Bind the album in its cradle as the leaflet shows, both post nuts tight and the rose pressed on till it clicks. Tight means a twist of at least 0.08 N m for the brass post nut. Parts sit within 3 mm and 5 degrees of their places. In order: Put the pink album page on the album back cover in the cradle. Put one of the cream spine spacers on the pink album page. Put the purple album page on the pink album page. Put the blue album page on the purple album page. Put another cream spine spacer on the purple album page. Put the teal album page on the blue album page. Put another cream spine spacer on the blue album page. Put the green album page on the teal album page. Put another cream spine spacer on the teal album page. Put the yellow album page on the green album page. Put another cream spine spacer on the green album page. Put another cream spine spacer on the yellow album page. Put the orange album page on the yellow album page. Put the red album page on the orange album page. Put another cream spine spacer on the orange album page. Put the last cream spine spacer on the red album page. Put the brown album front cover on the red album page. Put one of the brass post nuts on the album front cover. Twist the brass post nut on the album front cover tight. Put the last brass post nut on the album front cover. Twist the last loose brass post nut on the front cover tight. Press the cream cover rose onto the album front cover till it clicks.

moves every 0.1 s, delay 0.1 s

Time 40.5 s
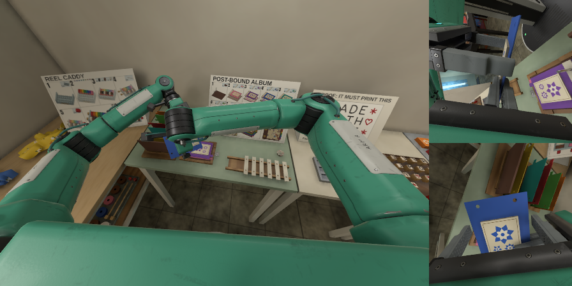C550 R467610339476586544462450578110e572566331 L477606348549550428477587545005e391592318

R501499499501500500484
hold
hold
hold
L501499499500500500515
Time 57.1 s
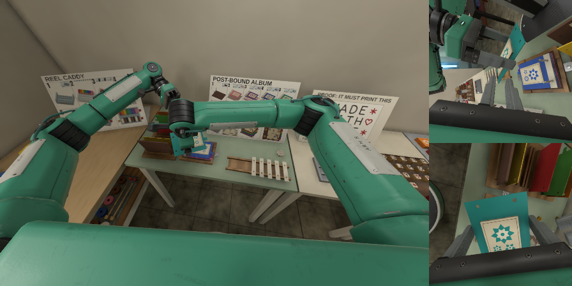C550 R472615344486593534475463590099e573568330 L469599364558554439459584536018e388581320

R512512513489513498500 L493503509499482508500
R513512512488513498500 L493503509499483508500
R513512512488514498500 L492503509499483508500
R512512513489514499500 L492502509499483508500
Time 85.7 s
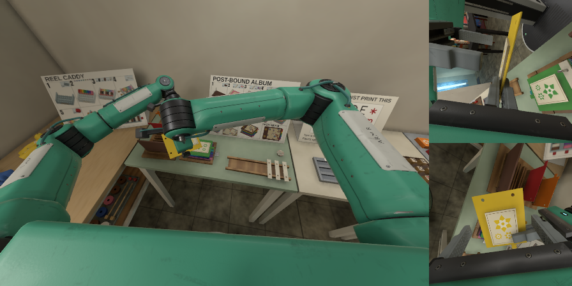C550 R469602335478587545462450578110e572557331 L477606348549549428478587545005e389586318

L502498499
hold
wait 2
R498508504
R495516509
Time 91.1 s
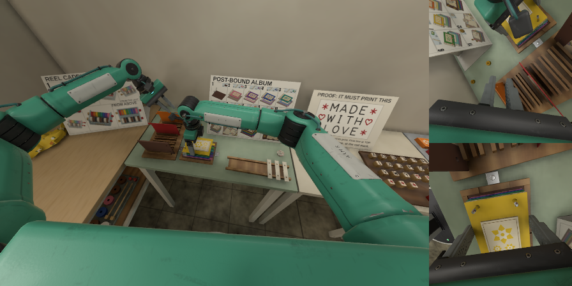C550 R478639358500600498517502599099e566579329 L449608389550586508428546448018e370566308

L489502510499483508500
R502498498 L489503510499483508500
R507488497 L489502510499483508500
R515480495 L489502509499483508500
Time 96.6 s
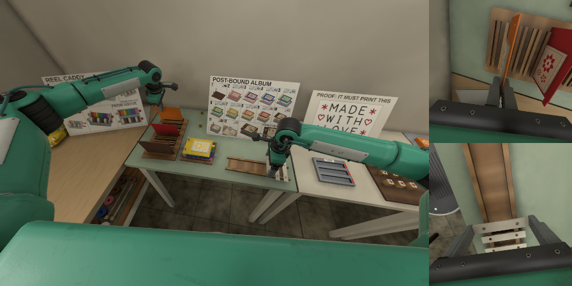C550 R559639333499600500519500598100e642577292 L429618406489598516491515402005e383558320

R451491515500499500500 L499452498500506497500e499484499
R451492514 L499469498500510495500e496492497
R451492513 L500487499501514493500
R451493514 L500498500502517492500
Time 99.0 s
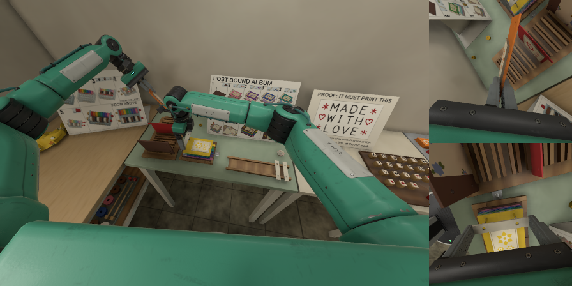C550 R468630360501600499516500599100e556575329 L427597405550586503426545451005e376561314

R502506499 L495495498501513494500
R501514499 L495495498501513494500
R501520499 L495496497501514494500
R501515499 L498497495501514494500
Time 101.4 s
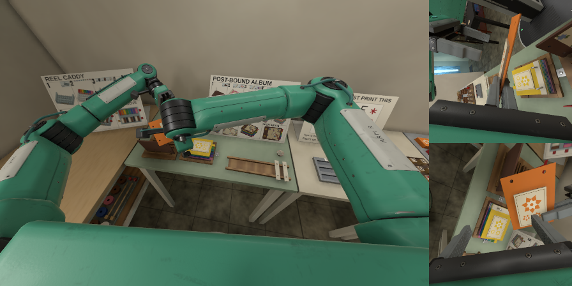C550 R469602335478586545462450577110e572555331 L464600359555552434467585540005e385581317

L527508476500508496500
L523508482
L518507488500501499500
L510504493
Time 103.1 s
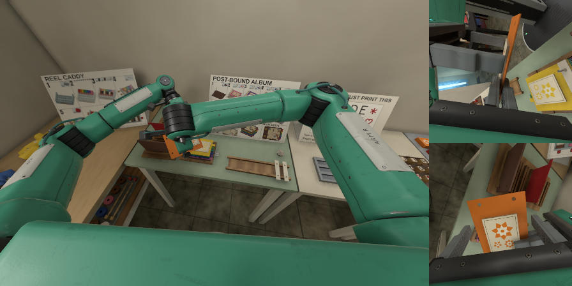C550 R468608338477587544461451578110e572559331 L478605349550549428477587544005e389587319

hold
hold
R501499499500500500484
hold
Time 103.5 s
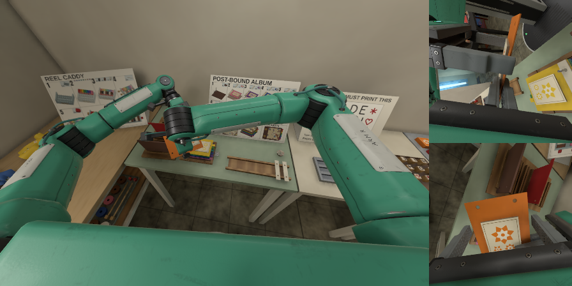C550 R468610339477587544461450578110e572560331 L478605349550549428477587544005e389587319

hold
hold
L501499499500501500514
L501499499500501500513
hold
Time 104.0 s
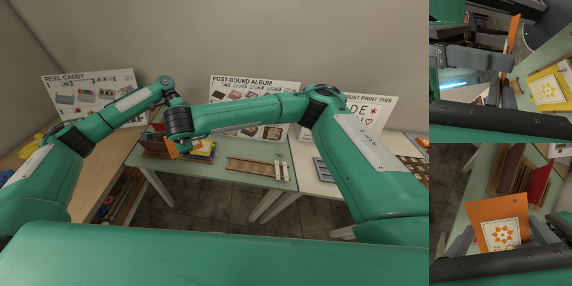C550 R468610339477587544461450578099e572560331 L478605349550549428477587544005e390587319

hold
L500498501
L496492510
R501499500 L491485520501499501500
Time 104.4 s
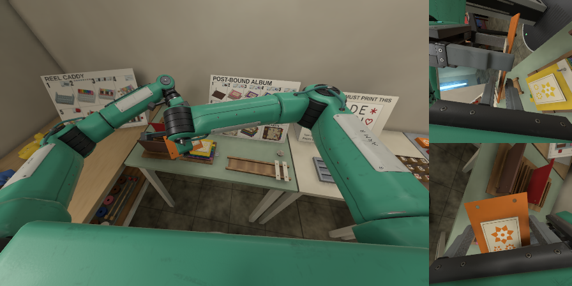C550 R468610339477587544461450578099e572560331 L477605350549549428478587544018e390587319

R504502503497503500500 L487483527500495503500e505484508
R507506506494507499500 L485484528499491504500e501482506
R510510510492510499500 L487491521499487506500e495490500
R511512512490512498500 L491498513499484508500e488494494
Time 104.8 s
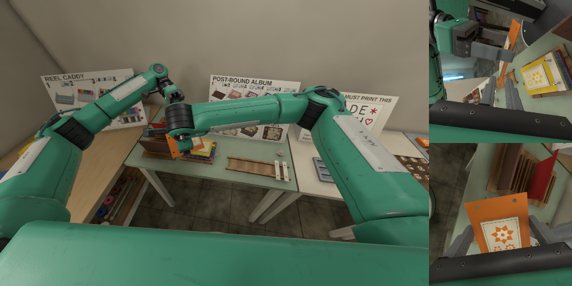C550 R469612341481590540467456583099e572561331 L471598361554551433470586541018e391581321

R513512513489514498500 L493501509499483508500
R512512513489514498500 L493501509499483508500
R513512513489514498500 L493502509499482508500
R512512513488514499500 L493501509499482508500
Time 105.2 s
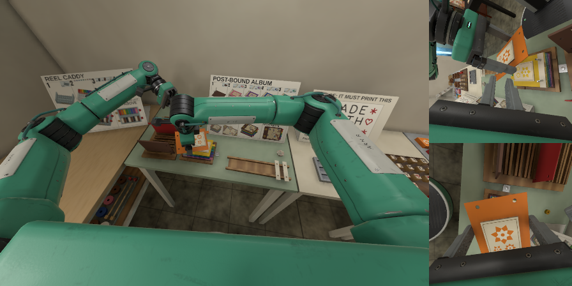C550 R474617347490595529482470594099e573565331 L468599366562556445452582530018e385578318

R512512513488513499500 L492502509499483508500
R512512513489513498500 L493502509499483508500
R512512513490513498500 L492502509499483508500
R511512511490513498500 L492501509499483508500
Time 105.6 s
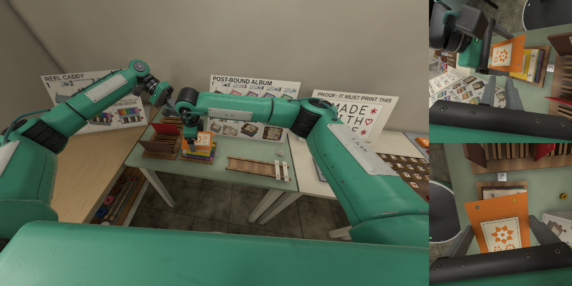C550 R479624354498599510504490599099e572570330 L464601371567564463435575511018e378576313

R508512508492510499500 L494501507499486506500
R505512505495505500500 L495500505500491504500
R503508502498502500500 L498499502500495502500
hold
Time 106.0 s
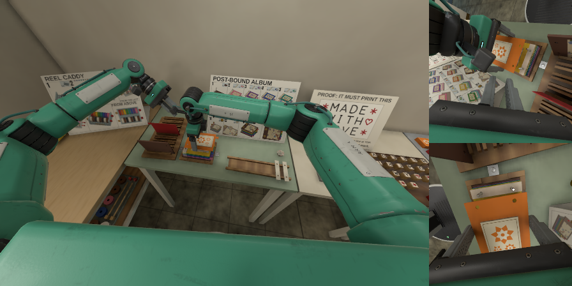C550 R482629357500600499516501599099e572574330 L461601374567569475428569498018e374574310

L501499498
Le501496502
hold
hold
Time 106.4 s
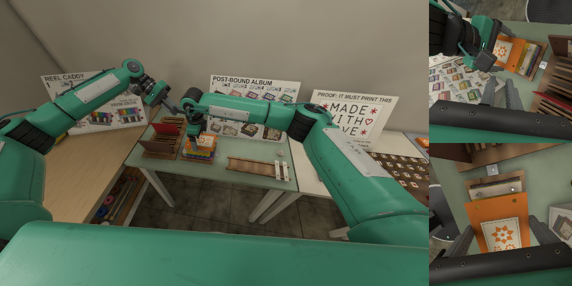C550 R482629357500600500516500599099e571574330 L461601374568569475428569497018e373573310

hold
hold
R493501500500501500500 L498500500500496503500
R487503501 L495502501499491505500
R490503501 L492503502499487506500
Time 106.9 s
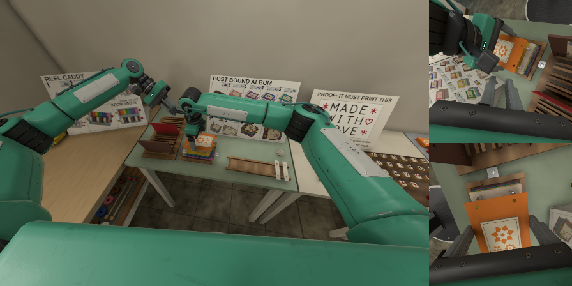C550 R480630358500600500517500599099e570574330 L460602374567570477427568495018e372572310

R497502500501500500500 L490503503499484507500
R502503499 L490503504499483508500
R502506499 L490503503499483508500
R501512499 L489503503499483508500
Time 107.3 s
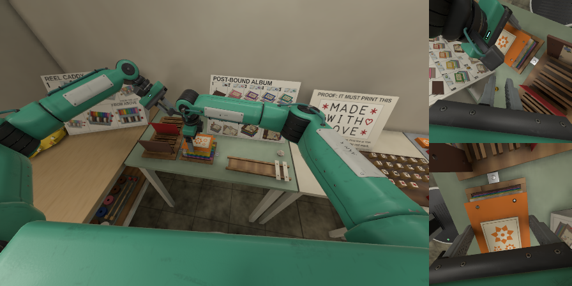C550 R478632358500600500517500599099e567575330 L455604376562578492423559474018e368570306

R500516499 L489504503499483508500
R501513499 L489504503499483508500
R501506499500500500514 L489503503498483508500
L488503503498483508500
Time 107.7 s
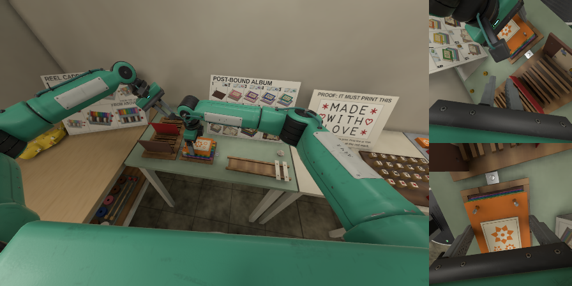C550 R478638358500600500517500599099e567578329 L450606378553585505426549453018e365567302

R502497499 L488503503499483508500
R507488497 L488503502499483508500
R514480495 L488503502499483508500e500491501
R529485490 L488503502499483509500
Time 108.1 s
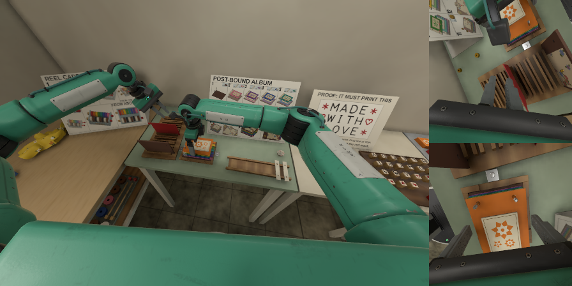C550 R480635357500600500517500599110e568577329 L444608380539591515436539434018e363564300

R544494485 L488503502499483509500
R551500484 L489503502499483508500
R551502484500501500500 L488503502499483508500
R551502483 L487502502499483508500
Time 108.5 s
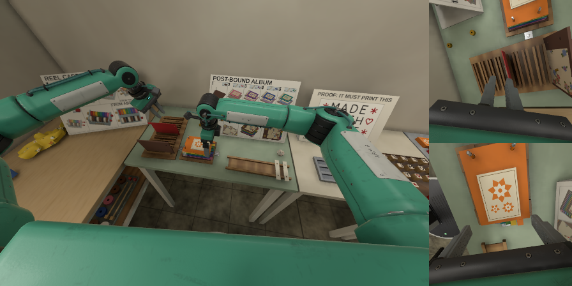C550 R496632353500600500517500599110e586575328 L439609381525595521449531420018e363561301

R551502483 L487503501498483508500
R551502483 L487503501498483508500
R552502483 L487502501499483508500
R552502483 L487502500499483509500
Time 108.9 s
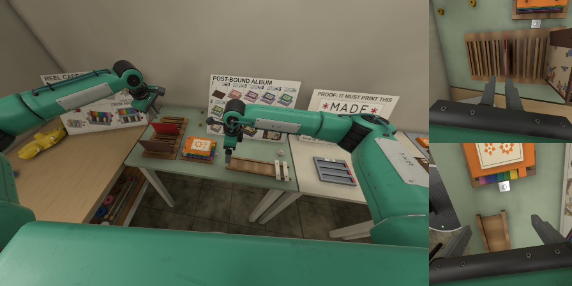C550 R518633346500600501518499598110e608576320 L433611382507597523469524408018e364559303

R551502484 L488503499499484508500
R551502484 L492507497499488506500e504497505
R550502483 L495511493500493504500
R550502483 L497507494500497502500
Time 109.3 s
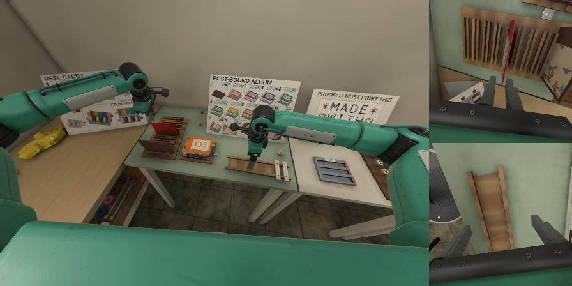C550 R543634339500600501518499598110e628575307 L427614381491597521489520403018e366558305

R550502483
R550504484500501499500
R547507485
R537508488
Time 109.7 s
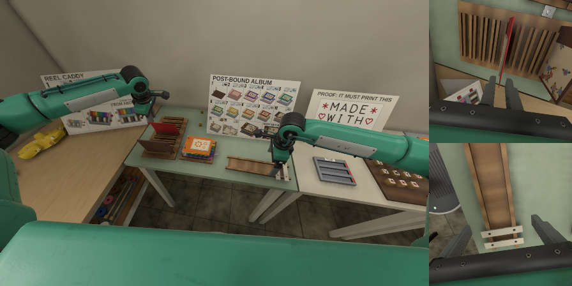C550 R562635333500600501519499598110e645573290 L426615381489597520491519402018e366558305

R525508492
R512505496
hold
hold
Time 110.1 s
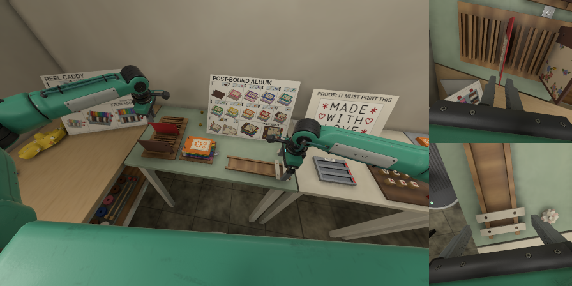C550 R574639330500600501519499598110e652572279 L426615381489597520490519402018e366558305

hold
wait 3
L499499499
hold
hold
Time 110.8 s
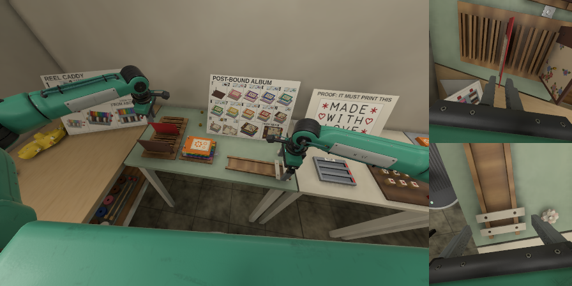C550 R574639330500600500519500598110e652572279 L426615381489597520490519402018e366558305

hold
R497508500500500501500 L501509500
R494516501 L501518502
R494516501 L501523503500500499500
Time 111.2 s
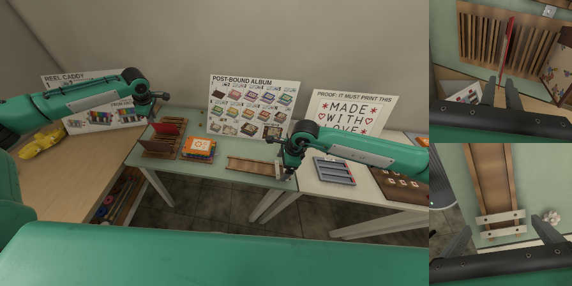C550 R573641330500600500519500598110e651573280 L426618381489597520490519402018e366559305

R497512500500500500500 L500523504
R500507499 L500521503
L501516502
L501508502498500501500
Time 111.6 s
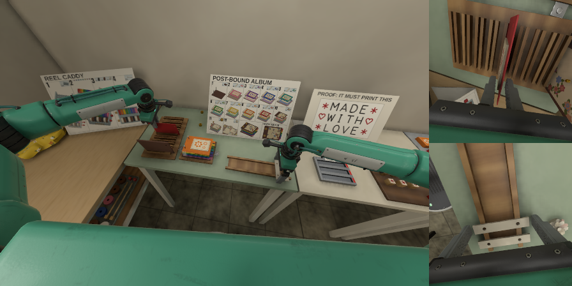C550 R572646330500600500519500598110e650576281 L427628383490597520491519402018e367564306

L500501503495500501500
hold
hold
hold
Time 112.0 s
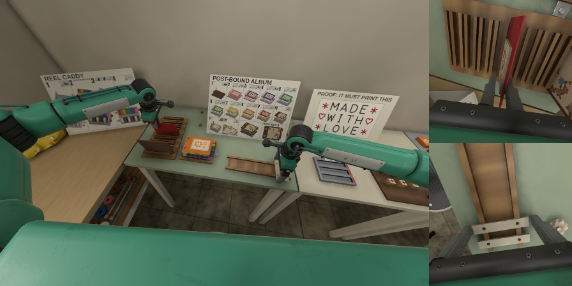C550 R572646330500600500519500598110e650576281 L427629384489598516490515402018e369565308

R499498499500500500484 L500498499500500500482
R500499499
hold
hold
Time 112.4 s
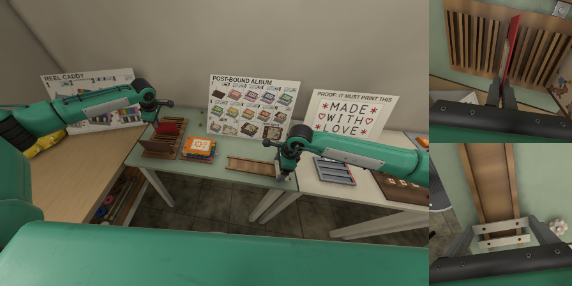C550 R572646330500600500519500598100e650576281 L427629384489598516490515402005e369564308

R499493499 L500492497
R498481500e499491504 L500478496e500489500
R488475503e494489513 L499462495
R471478507 L499451495
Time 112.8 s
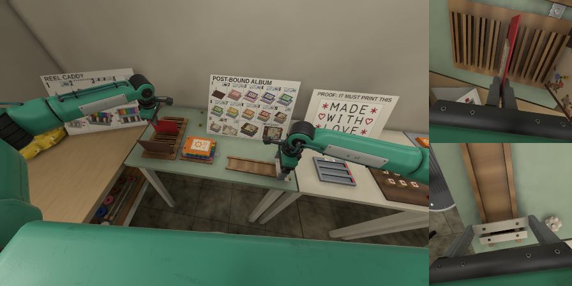C550 R571641330500600500519500598100e650574281 L427623383489598516490515402005e369563308

R458485512 L499447497500501499500
R453490514 L499448498500504498500
R452492514500499500500 L499460498500508496500
R452493513 L498479498501513494500
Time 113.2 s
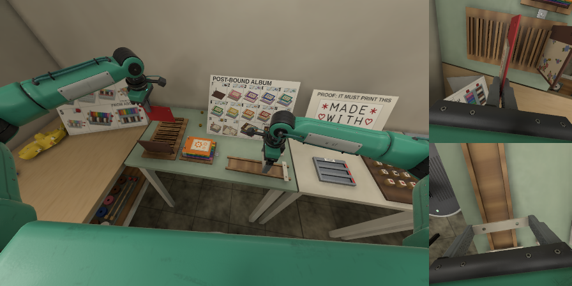C550 R553636336500600499519500598100e640575296 L426601382492598517486515402005e367555306

R452493513 L497493498502516492500e491500490
R451493513 L497498498501517491500
R452493513 L497498498501517491500
R453494514 L498498498502517492500
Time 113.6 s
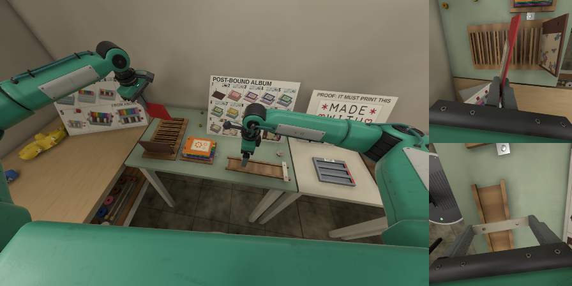C550 R531633342500600499518501598100e622576311 L425599382508598518465520408005e363555301

R453493514 L498497497502517492500
R453493513501499501500 L499497497501517491500
R453493513 L498497497501516491500
R453493514 L498497497502516492500
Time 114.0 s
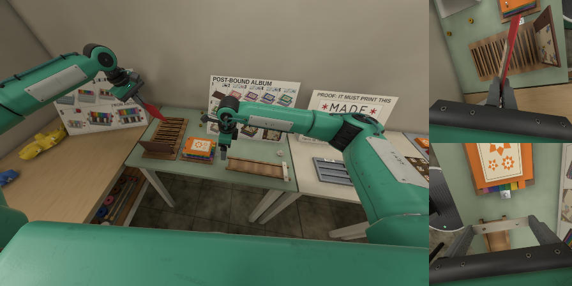C550 R513631347500600499518500598100e603577322 L424598381524596516448527419005e359558296

R454493513 L498497497502517492500
R454493513 L499497496502517491500
R454494513 L499497496501517491500
R454497513 L498496496501517492500
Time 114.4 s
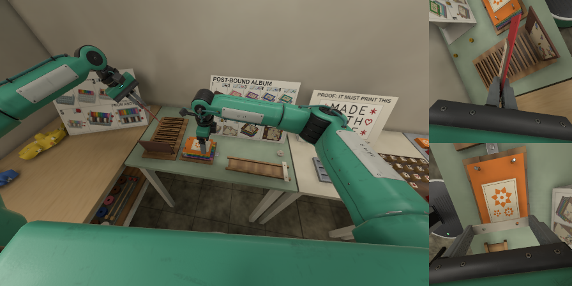C550 R492628354500600500517500598100e582575328 L423597380540591511433537435005e358561293

R460500511 L498497497502515493500
R471502508 L499497497501511495500e502501503
R483502505 L500498497500507497500
hold
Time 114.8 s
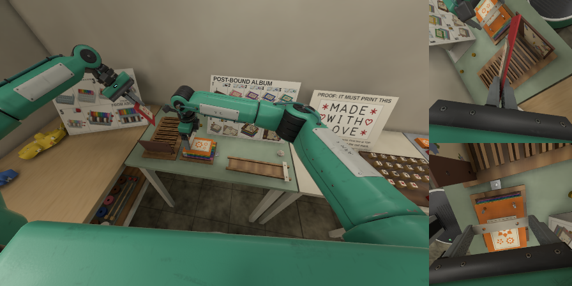C550 R473628359500600500517500598100e564574330 L422596379551586502425546452005e358562293

hold
hold
hold
R491501501500499499500 L497498496501503498500
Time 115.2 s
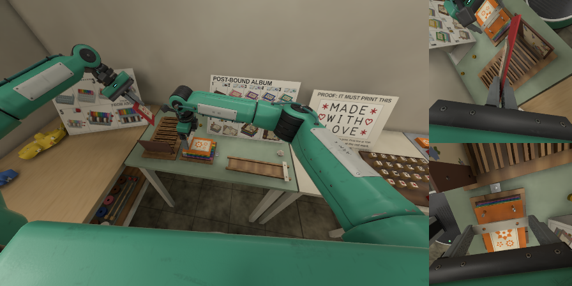C550 R472628359500600500517500598100e562574330 L422596379552586501424546454005e358562294

R484504502500499498500 L494496493501506497500
R488504500 L491496491501508496500
R497503499 L491496490501510495500
R502503499 L493495489501511495500
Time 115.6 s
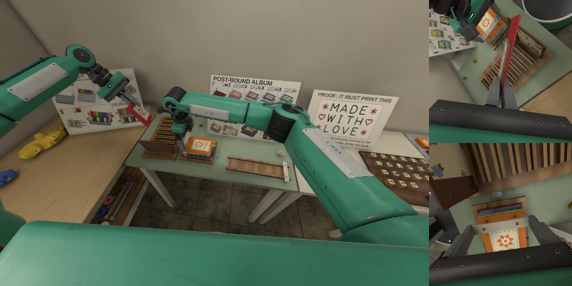C550 R468630360502600500516500599100e556574329 L419595376556583497423551462005e357562292

R502506499 L493494489501511495500
R501511499 L493495488501512494500
R500514499 L495497488501512494500
R500510499 L500498489501512495500
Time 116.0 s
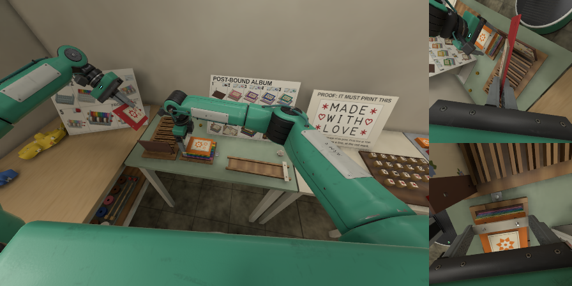C550 R468634360501600500516499599100e556576329 L416593372562578488422558477005e356563290

R501504499501500500514 L505498490501512495500
R502501499 L510498490501512494500
R501498499 L512499490501511494500
R501486500501498500500 L516500490501512494500e506501509
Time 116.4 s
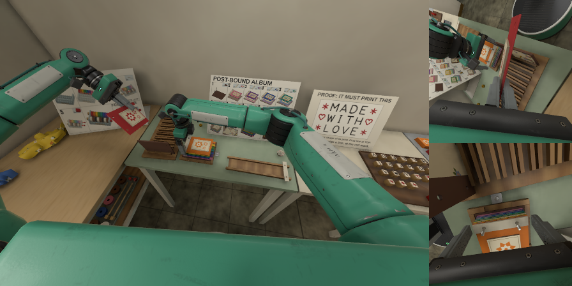C550 R468637360502600501516499599110e556577329 L417593368565573479424564490005e356565291

R501474499504495501500 L519501491501512495500e508504511
R502469493507491502500 L523501491501512495500e510508513
R502469486510488502500 L526502491501512494500e511508514
R503471481512487502500 L527503491501511494500e511506514
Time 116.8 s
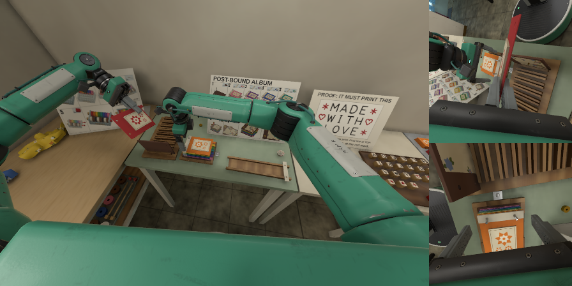C550 R468628359500600507509493599110e559572330 L425594365566568468430571505005e359567294

R502473476512486502500 L526503492501511494500
R502474475511486502500 L526502492501512494500
R503474475511486501500 L526503492501512495500
R503475475512486501500 L526503492501511495500
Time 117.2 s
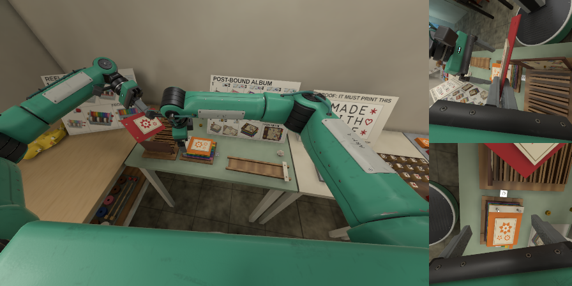C550 R469616350493597524489475596110e566565331 L436596362566562457439577518005e364570300

R502474475512486502500 L526502492501511494500
R502474475511486502500 L527502492501512494500
R502476476510487502500 L527503492501512494500
R501486484508490501500 L526503492501511494500e517506515
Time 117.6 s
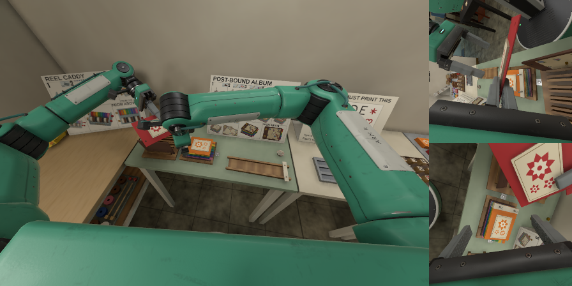C550 R470603338482590540467456584110e571557331 L449598358562557445451582530005e370574307

R499497492505493501500 L525503492501511495500
L525503492501512495500
L526504492501512494500
R501499499500500500500 L528505490501510495500
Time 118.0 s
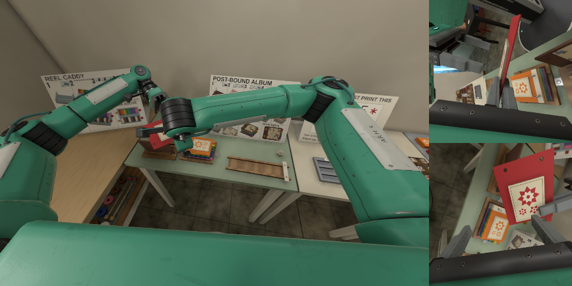C550 R469602335477587544461450578110e572555331 L460600355556553436465585539005e377577313

L529506488501509496500
L528507487501508496500
L525508488501506497500e515506508
L520507490
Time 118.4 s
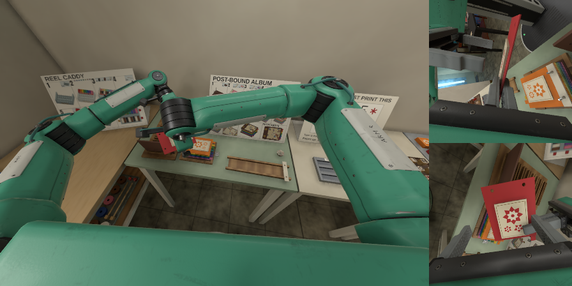C550 R469602335477587544461450578110e572555331 L471602352551550430475586544005e385582318

L516506492500501499500
L509504494
hold
hold
